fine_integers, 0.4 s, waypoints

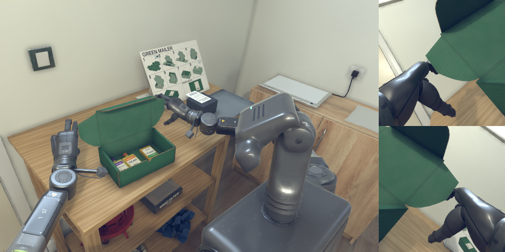R 702 -179 968, 80 28 -53, 47 25 85, 96, tips 15 -12 123, 24 106 124, 6 106 125, -10 40 66, -21 39 60. L 705 180 967, 80 -30 -53, -47 25 -85, 96, tips 15 12 123, 23 -104 125, 6 -107 125, -10 -41 66, -22 -39 59. Base. Camera -41 363 1531, 59 -58 -56, -65 -75 9
70197,-17904,96758,12676,19498,10259,9600,1470,-1190,12263,2378,10610,12417,631,10640,12534,-966,3996,6602,-2106,3888,5972,70533,17997,96738,-12588,19585,-10401,9600,1480,1199,12289,2341,-10445,12475,598,-10673,12543,-975,-4055,6556,-2160,-3932,5940,0,0,0

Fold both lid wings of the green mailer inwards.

68942,-17211,96801,12612,19504,10107,9600,1475,-1199,12260,2366,10546,12433,626,10627,12524,-971,3999,6573,-2128,3933,5938,69300,17267,96758,-12463,19625,-10221,9600,1510,1154,12307,2335,-10654,12409,602,-10665,12522,-977,-4083,6538,-2144,-3934,5949,-4,2,1
